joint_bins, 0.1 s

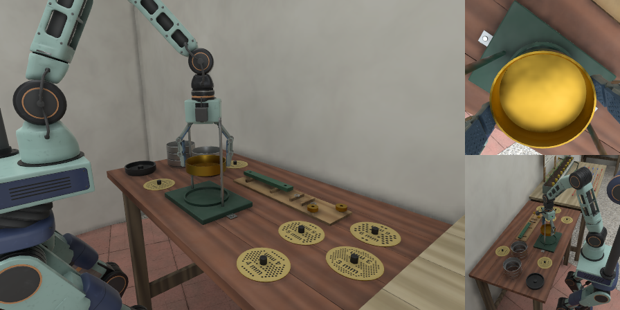R joints 6 20 -22 121 11 42 -85, 391 -173 123, 0 0 -100, 76 -65 0, 118. Torso joints 320. Base. Camera -38 -861 373, 59 76 -27, 79 -61 -2

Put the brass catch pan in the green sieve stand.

131 136 132 130 133 119 124 201 128 128 128 128
